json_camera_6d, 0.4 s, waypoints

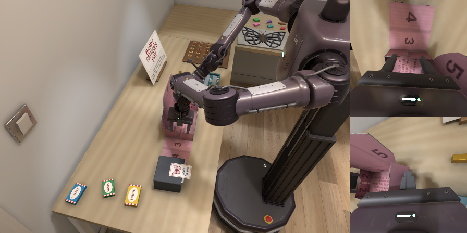R 41 -134 1308, -68 66 32, 3 -41 91, 0. L 22 62 1123, -4 67 74, -98 -17 10, 66. Base. Camera 939, 2 -68 -74
{"right": {"position": [0.041, -0.134, 1.308], "rotation": [-0.737, -0.624, -0.260, 0.030, -0.415, 0.910], "gripper": 0.000}, "left": {"position": [0.022, 0.062, 1.123], "rotation": [-0.191, 0.719, -0.668, -0.981, -0.168, 0.100], "gripper": 0.066}, "base": [0.000, 0.000, 0.000]}

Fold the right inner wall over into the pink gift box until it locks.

{"right": {"position": [0.036, -0.127, 1.293], "rotation": [-0.736, -0.626, -0.258, 0.031, -0.412, 0.911], "gripper": 0.048}, "left": {"position": [0.023, 0.068, 1.128], "rotation": [-0.192, 0.719, -0.668, -0.981, -0.164, 0.106], "gripper": 0.066}, "base": [0.000, 0.000, 0.000]}
